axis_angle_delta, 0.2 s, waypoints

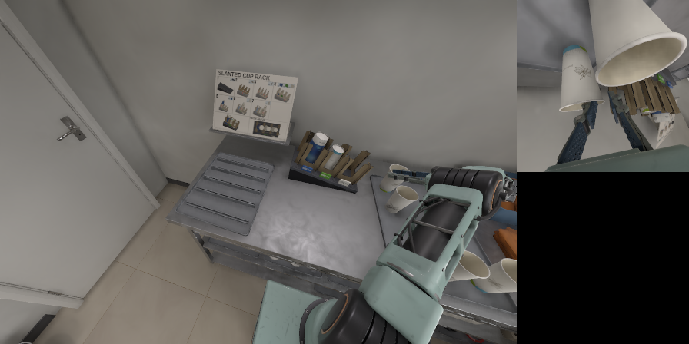R 681 -282 995, 57 61 -55, -73 68 0, 27. Base. Head 17 47. Camera -4 158 1570, 65 20 -73, 29 -96 0

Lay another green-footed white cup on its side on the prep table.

position: 0.0 0.0 0.0; rotation: -0.85 -0.51 -0.12 0.1; gripper: 0.0
base: 0.0 0.0 0.0
